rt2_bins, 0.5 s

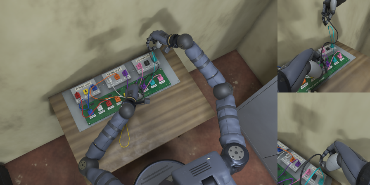R 738 -194 270, 15 38 -91, 96 18 23, 3, tips 15 34 124, 16 59 125, 7 45 63, -10 43 56, -22 42 51. L 569 -63 147, -2 -51 -86, -96 26 -13, 2, tips 15 -35 124, 16 -60 125, 7 -45 62, -10 -43 56, -22 -42 51. Base. Camera 152 223 1489, 30 -19 -94, -47 -88 3

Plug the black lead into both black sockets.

0 139 124 57 147 172 100 255 128 130 127 128 127 128 128 128 128 128 128 128 128 128 128 137 131 128 121 143 158 255 128 128 128 128 128 128 128 128 128 128 128 128 128 128 128 128 128 128
